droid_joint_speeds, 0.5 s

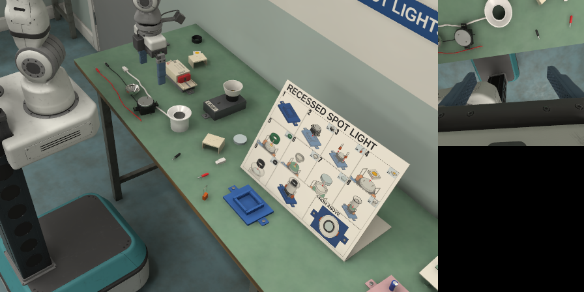R joints 44 -5 131 -1 54 -36, 289 -227 269, -1 -1 -100, -14 -99 1, 110. Torso joints 506. Camera -342 -1278 1086, 48 56 -67, 78 -62 4

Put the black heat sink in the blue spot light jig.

[-0.76, -0.06, 0.19, 0.00, -0.13, 0.95, 0.34, 0.000]
